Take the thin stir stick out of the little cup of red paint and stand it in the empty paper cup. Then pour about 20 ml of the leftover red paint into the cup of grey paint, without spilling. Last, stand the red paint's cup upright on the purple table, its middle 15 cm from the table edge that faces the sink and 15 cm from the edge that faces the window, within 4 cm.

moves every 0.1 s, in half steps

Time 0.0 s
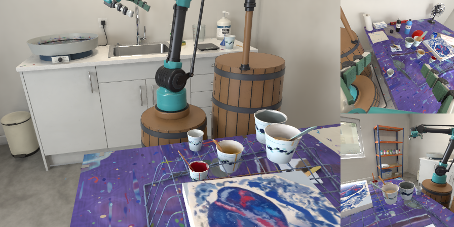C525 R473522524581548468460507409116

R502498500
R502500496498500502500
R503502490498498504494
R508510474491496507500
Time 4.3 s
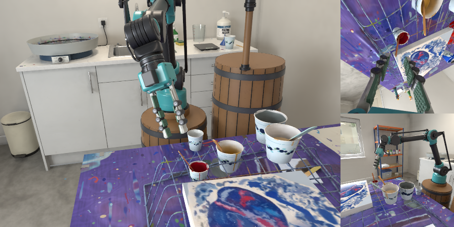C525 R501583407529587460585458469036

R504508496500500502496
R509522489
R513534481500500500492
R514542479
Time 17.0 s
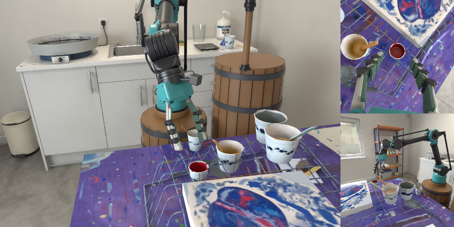C525 R511593410526589463419500442069

hold
R502502500
R504510496
R511528491500498500500
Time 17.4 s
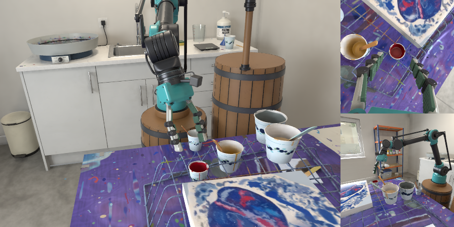C525 R511595409526589463419500442069

R515542485500496500497
R515548481500496500500
R515546481500496498496
R513538485
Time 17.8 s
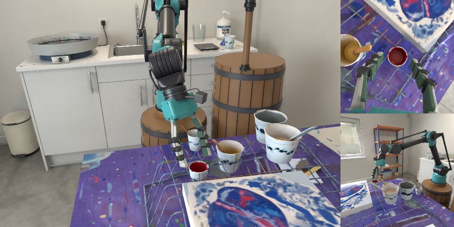C525 R514605405528589464420500439069

R511530489
R506518494
R504508498
hold
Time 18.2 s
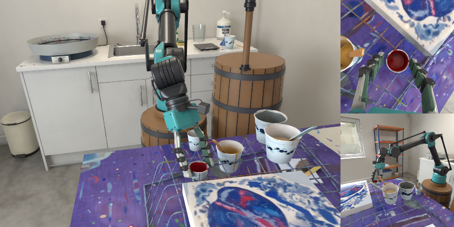C525 R516610403528589464421501439065

hold
R500498502500500502477
hold
hold
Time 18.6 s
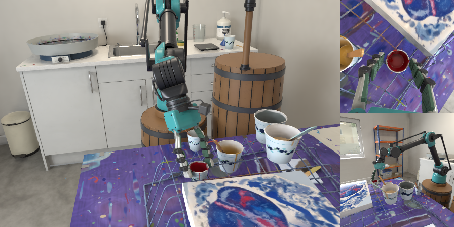C525 R516610403527589464421500439065

hold
hold
hold
hold
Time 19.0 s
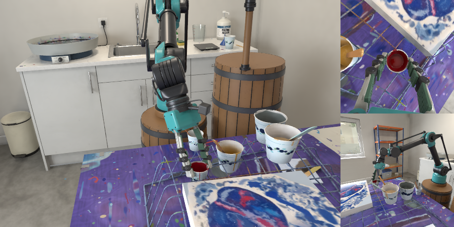C525 R516610403527589464421500439048

hold
hold
hold
hold
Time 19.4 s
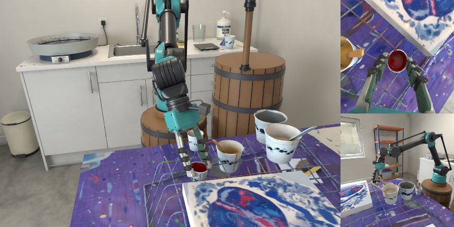C525 R516610403527589464421500439044

hold
hold
hold
R500494502
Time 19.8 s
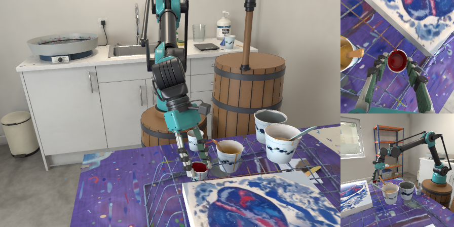C525 R516610403527589464421500439044

R500490502
R500480502
R502470502
R500456502
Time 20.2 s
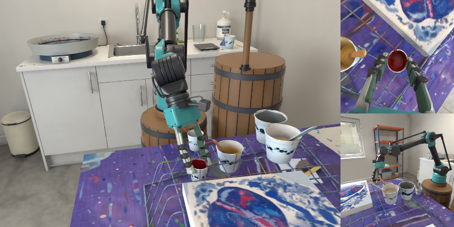C525 R516608403527589464421500439044

R498442500
R496430498
R496420498
R496412500498500498500
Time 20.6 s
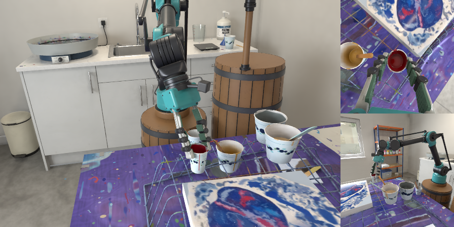C525 R515593403527589465421500439044

R498410502
R508418507496500498500
R521428514494498496500
R540446527490496493500
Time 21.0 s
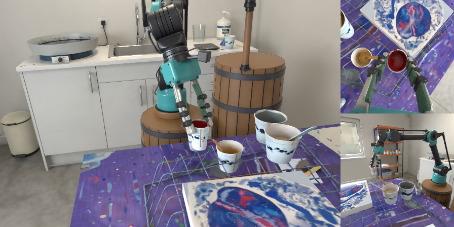C525 R517576404529588463421501439044

R557466540487496489500
R573484549483494485500
R580496556483494483500
R584500558483494483500
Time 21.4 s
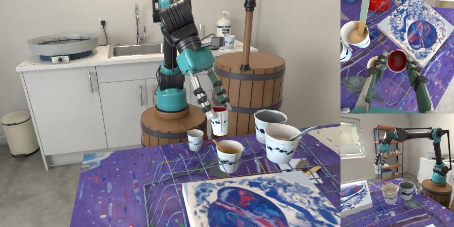C525 R531572413539581455423501436044

R586500560481492483500
R586502560481492483500
R586502558481492483500
R586502558481492483500
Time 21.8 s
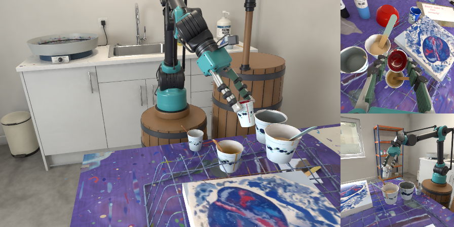C525 R549573425551568447427501432044

R586500558483492483500
R586500560483492483500
R582502558483492483500
R572504551483492483500
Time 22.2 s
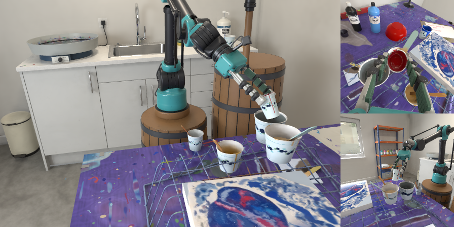C525 R567574437561554442431501428044

R561506543483494483500
R542508531485496485500
R525510520489498489500
R511506511494498494500
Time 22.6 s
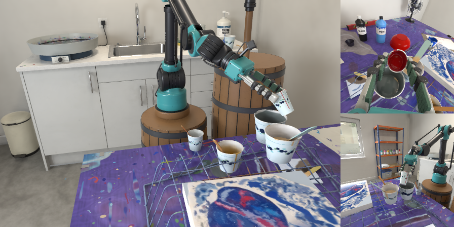C525 R576576443567542439433500426044

R504502504496498496500
hold
R500498502
hold
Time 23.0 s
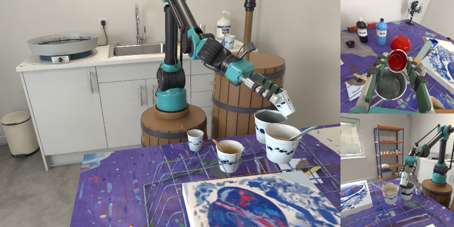C525 R577577444569538438433500426044

hold
hold
hold
hold
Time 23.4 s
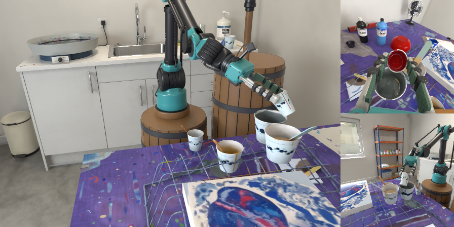C525 R577577444569539438433500426044

hold
hold
hold
hold
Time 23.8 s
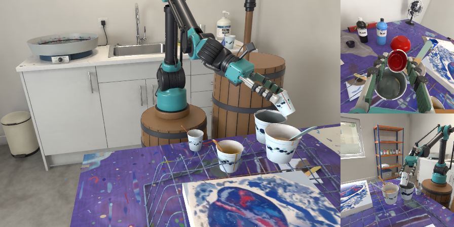C525 R577577444569539438433500426044

hold
hold
hold
hold
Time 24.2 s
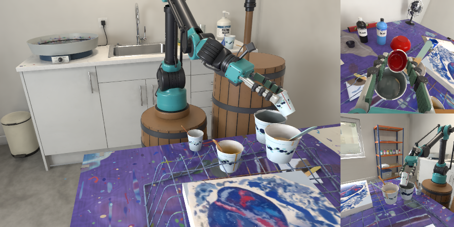C525 R577577444569539438433500426044

hold
hold
hold
hold
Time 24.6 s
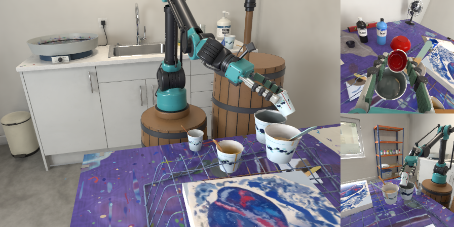C525 R577577444569539438433500426044

hold
hold
hold
hold
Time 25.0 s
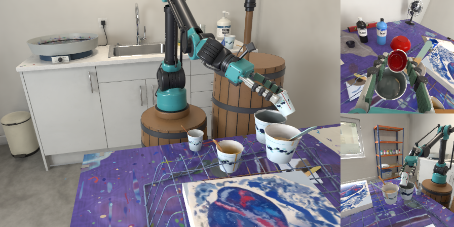C525 R577577444569539438433500426044

hold
hold
hold
hold
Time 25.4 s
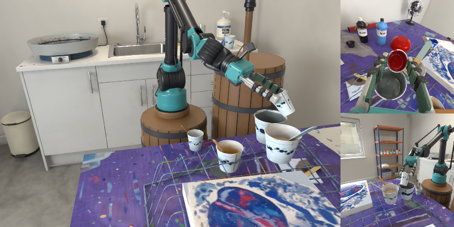C525 R577577444569539438433500426044

hold
hold
hold
hold
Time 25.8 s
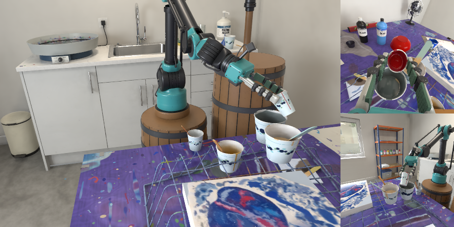C525 R577577444569539438433500426044

hold
hold
hold
hold
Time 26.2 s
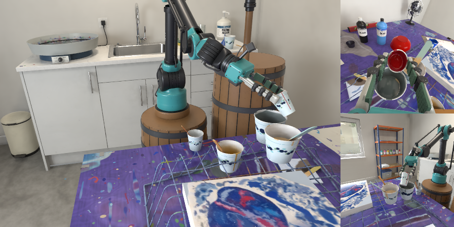C525 R577577444569539438433500426044

hold
hold
hold
hold
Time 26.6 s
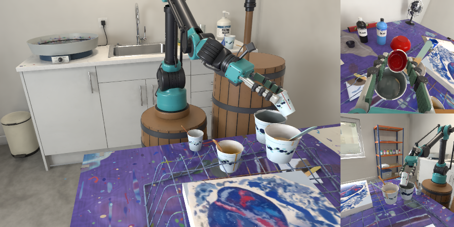C525 R577577444569539438433500426044

hold
hold
hold
hold
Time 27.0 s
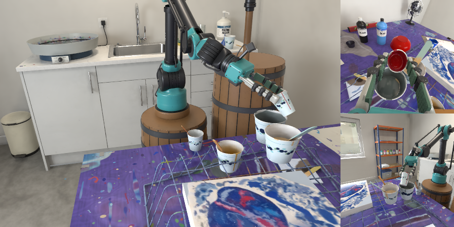C525 R577577444569539438433500426044

hold
hold
hold
hold
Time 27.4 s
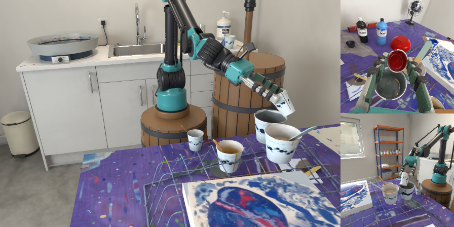C525 R577577444569539438433500426044

hold
hold
hold
hold
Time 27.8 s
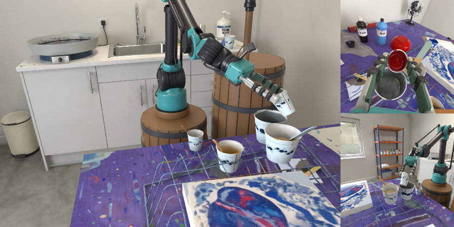C525 R577577444569539438433500426044

hold
hold
hold
hold
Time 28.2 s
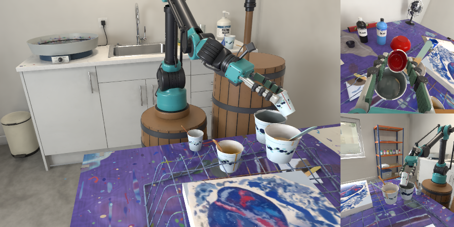C525 R577577444569539438433500426044

hold
hold
hold
hold
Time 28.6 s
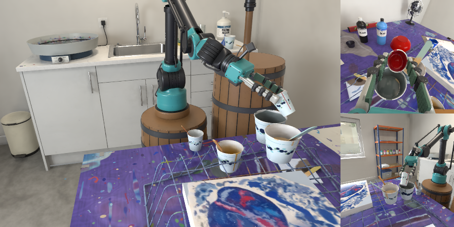C525 R577577444569539438433500426044

hold
hold
hold
hold
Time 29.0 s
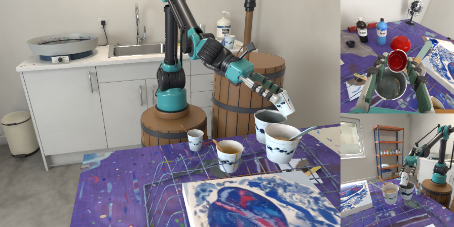C525 R577577444569539438433500426044

hold
hold
hold
hold
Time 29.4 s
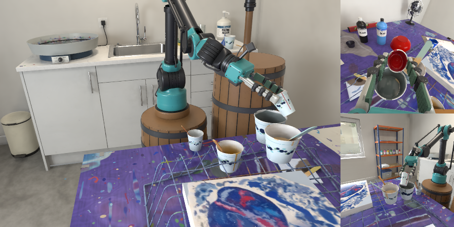C525 R577577444569539438433500426044

R500500504494500494500
R499504508487500485500
R499506508481500481500
R499508508481500481500
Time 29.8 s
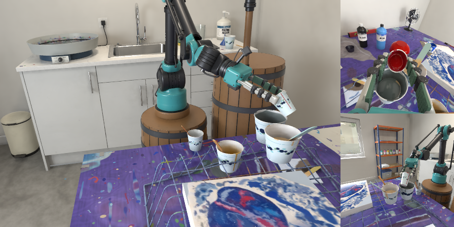C525 R577578445572527436433500426044

R499508508481500481500
R498508506483500481500
R498506504485500483500
R498506504485500483500
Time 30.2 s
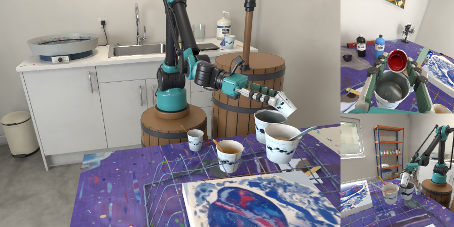C525 R577580446574509433433500426044

R498506506487500485500
R498506506487500487500
R500506504487500487500
R500506504489500487500
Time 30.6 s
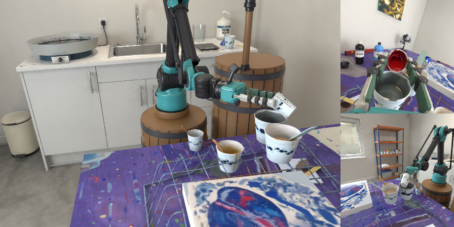C525 R576582446574494433433500426044

R500504504489498487500
R498504506489498489500
R498504504491500489500
R500502504491500489500
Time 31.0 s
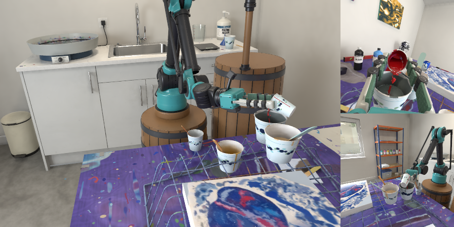C525 R575584447573483434433500426044

R500502504491500489500
R498502504491500491500
R500502504492500493500
R500500502494500494500
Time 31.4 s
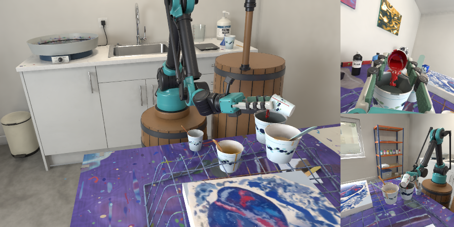C525 R575585447572474435433500426044

hold
hold
hold
hold
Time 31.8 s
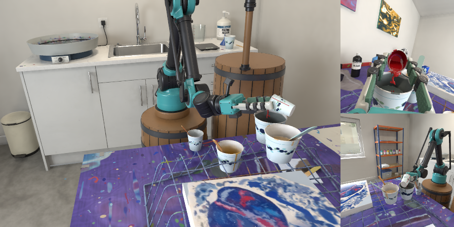C525 R575585447571472436433500426044

hold
hold
hold
hold
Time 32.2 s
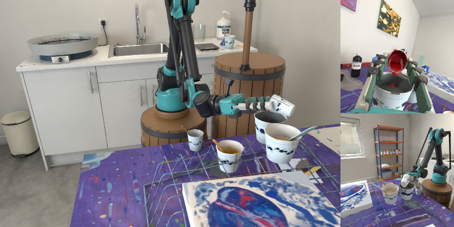C525 R575585447571472436433500426044

hold
hold
R502494500506500506500
R504490500511500513500
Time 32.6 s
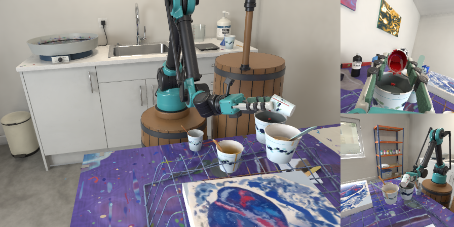C525 R575585447572474435433500426044

R504486500517500519500
R504484498520500524500
R504484498522500526500
R504482500522500526500
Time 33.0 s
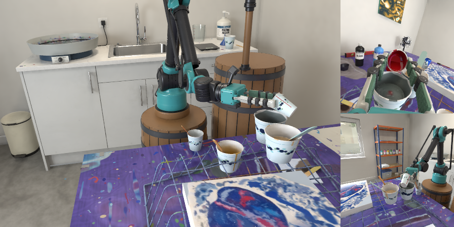C525 R576582446575495434433500425044

R502484500520500524500
R502486500517502519500
R502492500509502511500
hold
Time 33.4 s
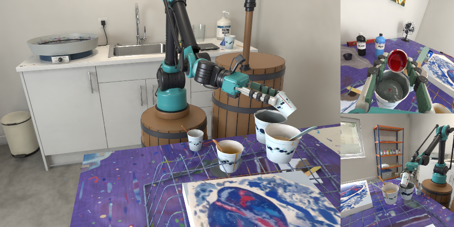C525 R577580446573514434433500426044

hold
hold
hold
hold
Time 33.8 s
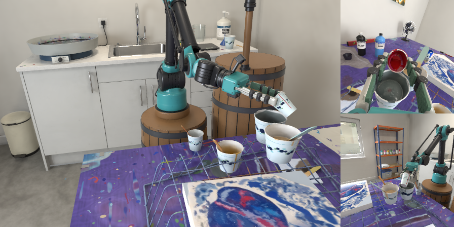C525 R577580446573514434433500426044

hold
R500496502
hold
hold
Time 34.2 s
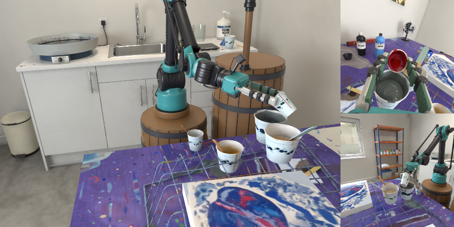C525 R577580445573514434433500426044

hold
hold
hold
hold
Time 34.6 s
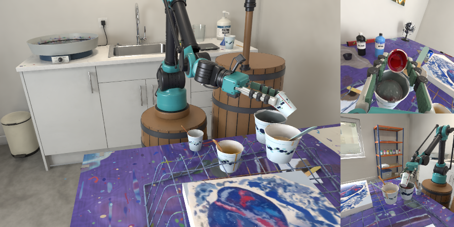C525 R577580445573514434433500426044

hold
hold
hold
hold
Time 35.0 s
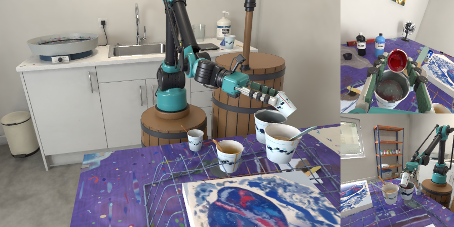C525 R577580445573514434433500426044

hold
hold
hold
hold
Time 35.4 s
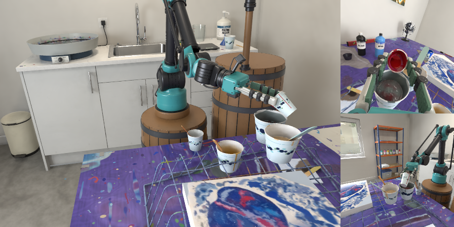C525 R577580445573514434433500426044

hold
hold
hold
hold
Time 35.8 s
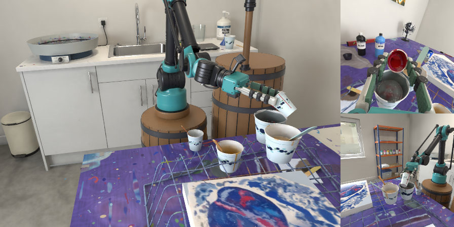C525 R577580445573514434433500426044

hold
hold
hold
hold
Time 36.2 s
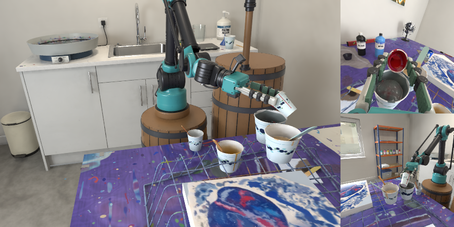C525 R577580445573514434433500426044

hold
hold
hold
hold
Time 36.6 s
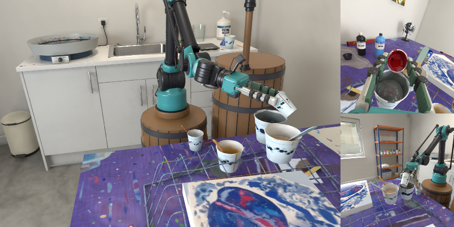C525 R577580445573514434433500426044

hold
hold
hold
hold
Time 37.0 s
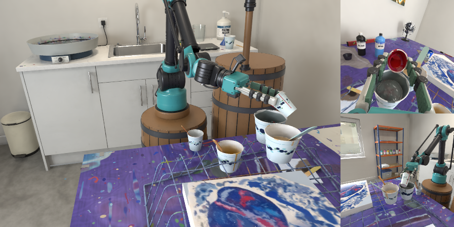C525 R577580445573514434433500426044

R498496504502500500500
R492494505504502500500
R479488507508506503500
R465482510512512505500
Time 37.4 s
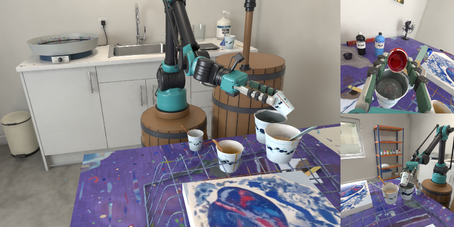C525 R575579446572517433432502427044

R447478514515516509500
R431478517521520510500
R418484518523522510500
R410494522523522510500
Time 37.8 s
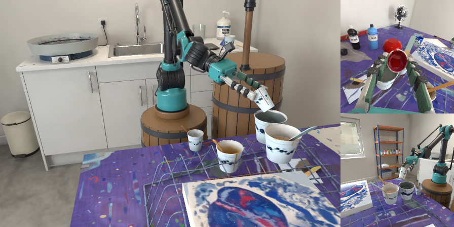C525 R561575449561531427422507438044

R400506523523522510500
R396512523523522510500
R394514522523522510500
R394516524523522512500
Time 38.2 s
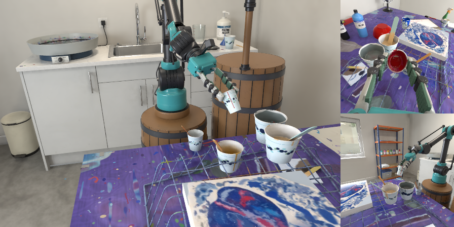C525 R539578454547548426413511452044

R394518524525524512500
R392518524525524512500
R392516524523522510500
R394516524523522510500
